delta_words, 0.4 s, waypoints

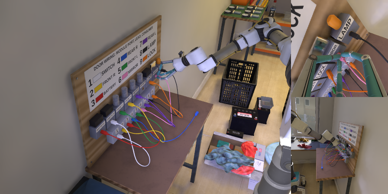R 78 816 1383, -68 64 36, 56 77 -29, 4, tips 0 -2 196, 10 5 199, -11 6 199. Base. Camera 1025, 0 58 82, 100 0 0

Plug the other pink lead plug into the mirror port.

R right 23 up 21 near 11 cw 3 open 5t500497500i503501500m499501500 B500500500
